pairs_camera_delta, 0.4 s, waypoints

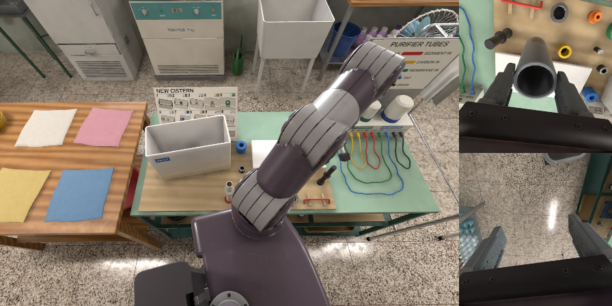R 418 516 329, 0 50 86, -24 -84 49, 94. L 355 6 850, 1 51 86, -100 0 0, 59. Base. Head 76 60. Camera 1030, 0 -50 -86

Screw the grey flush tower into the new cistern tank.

R: position x=-1 y=+0 z=-1 rotation rx=+0.0 ry=+0.1 rz=-0.1 | L: position x=-75 y=-56 z=-50 rotation rx=+0.1 ry=-13.0 rz=-22.3 grip=-10 | base forward=+0 left=+0 turn_left=+0.0
